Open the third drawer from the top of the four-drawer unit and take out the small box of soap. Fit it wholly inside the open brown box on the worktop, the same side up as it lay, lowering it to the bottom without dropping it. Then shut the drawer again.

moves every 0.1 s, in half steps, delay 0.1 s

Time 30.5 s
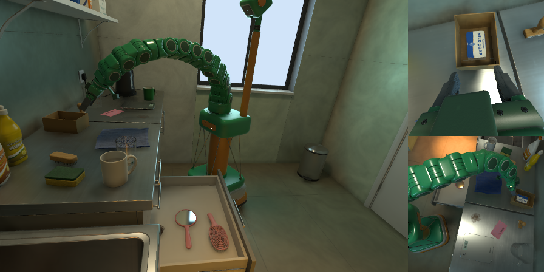C523 R365582502441580500490492599068e452508545

R605498493510488500500
R609500494510488500500
R611498494510488500500
R609498494510488500500
R609498494510488500500
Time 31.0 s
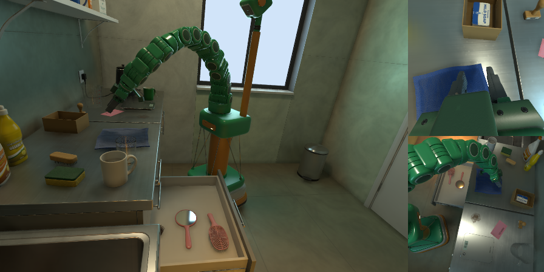C523 R395581500439579500479484596040e468494548

R611502492512488500500
R609498492512490500500e572478493
R611500494510490500500
R611504492510488500500
R610512490512488500500
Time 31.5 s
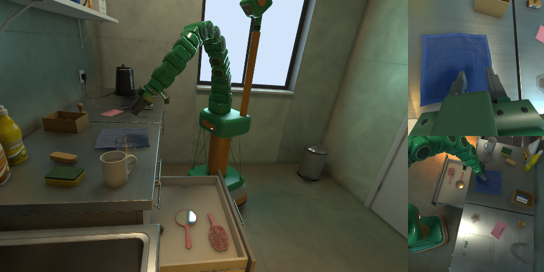C523 R422581498438578500469475592040e489487547

R608516490510488500500
R608522490510488502500
R608530490512488502500
R604538487512486500500e572518473
R600544488514484501500e568524472
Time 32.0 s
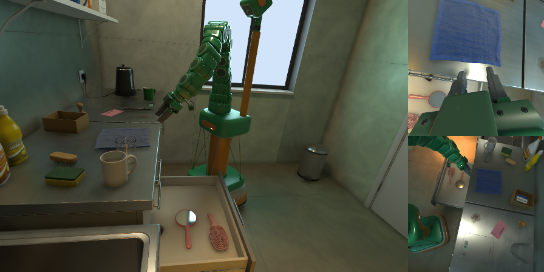C523 R452587496436577500458466584040e512486542

R598550488516482501500e573530469
R596558487516480503500e576538465
R594564489516480503500e576544465
R590566488516482501500
R586570487514482501500
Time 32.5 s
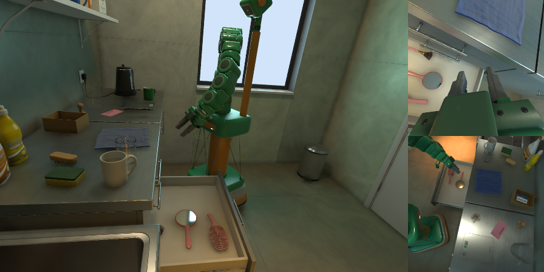C523 R479601493434575499446454570040e533495533

R584572487514482503500
R583572489514482503500
R586572487514482501500
R584572487514482501500
R586572487512482500500
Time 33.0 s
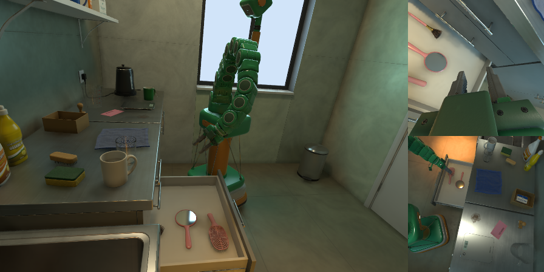C523 R502621490432573498437443553040e554511524

R583574491512482502500
R583574491514482503500
R585572489514482501500
R586572487514482501500
R586572487512482502500
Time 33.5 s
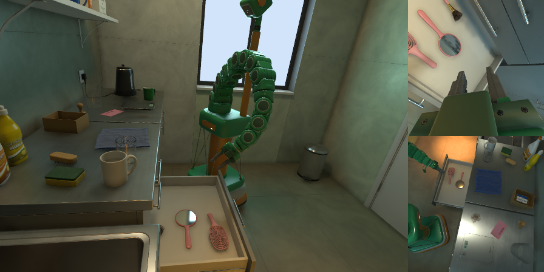C523 R525641487431572496431436534040e574530519

R583574489514482503500
R585574489514480501500
R586574487512480500500
R585574489512482500500
R585572489514482501500
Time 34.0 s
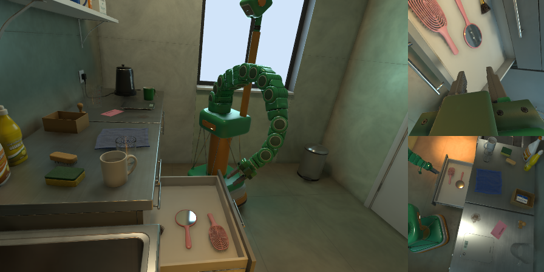C523 R550663484430571492429431511040e593550516

R579570488514480503500
R573570489516478503500
R563578489514480501500
R546588492
R530596493e523596496
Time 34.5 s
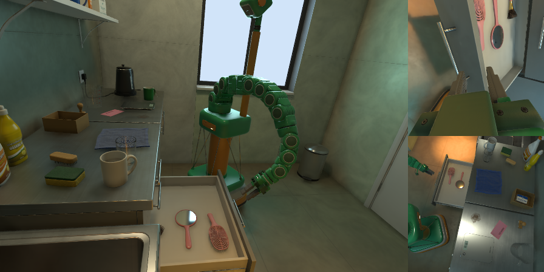C523 R570683481430571490430429490040e608571516

R513592496e513590496
R503572496498498500500
R498538500
hold
hold
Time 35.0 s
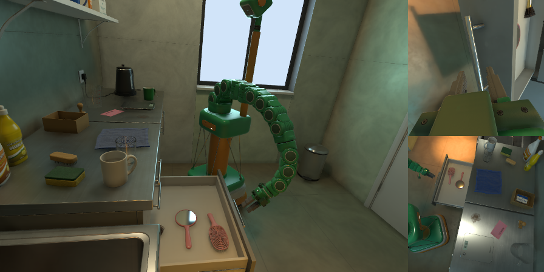C523 R573701481430570490430429489040e611592516

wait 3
R498498500
hold
hold
R486512497
R474526495
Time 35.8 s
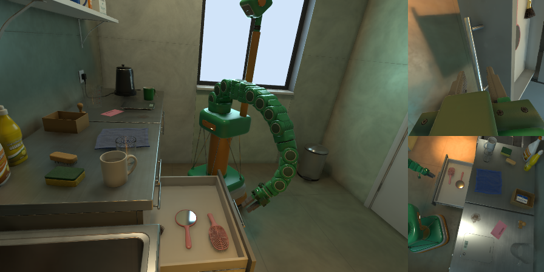C523 R573701481430571489430429490040e610591516

R466532496
R466532496
R472528495
R480522496
R490512498
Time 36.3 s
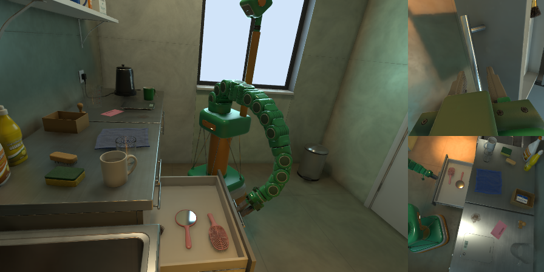C523 R565708479430570489430429490040e605598513

R496504499
hold
R500498500500500500460
hold
R500500500
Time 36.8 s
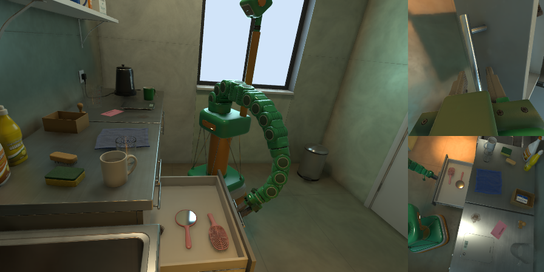C523 R563710479430571489430429490031e604599513

hold
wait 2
R496504499
R484504497
R466504496
R452504493
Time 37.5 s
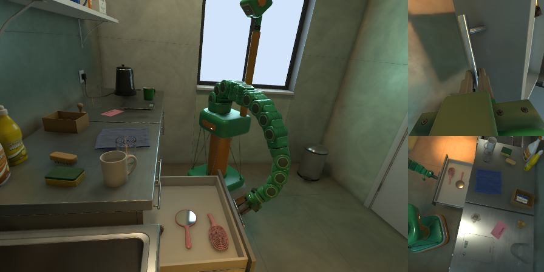C523 R562709479430570489430429490012e603599513

R443504491
R435504490
R421504487
R411504486
R403502484
